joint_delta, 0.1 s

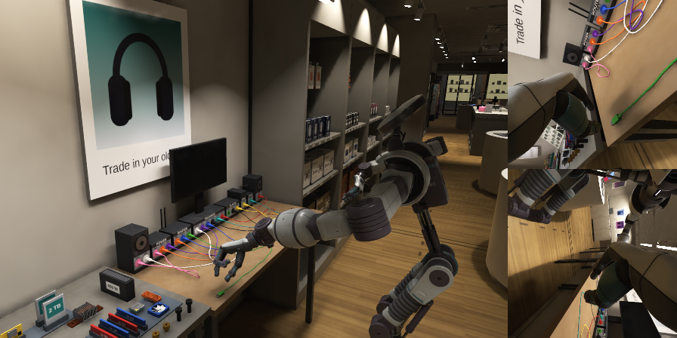R joints 98 104 -101 129 149 -47 -151, 417 -342 138, 61 44 -66, -50 86 12, 16, tips 21 33 153, 23 84 155, 9 54 92. L joints 118 92 -119 109 19 -50 43, 605 718 88, 8 62 -78, -99 -2 -11, 16, tips 21 -33 154, 23 -83 155, 9 -55 93. Torso joints 487. Base. Camera -138 1760 835, 49 -84 -24, -86 -50 1

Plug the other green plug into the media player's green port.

R500499500500500500500501t500500500i500500500m500500500 L475478482499419473556499t500500500i500500500m500500499 B500500500
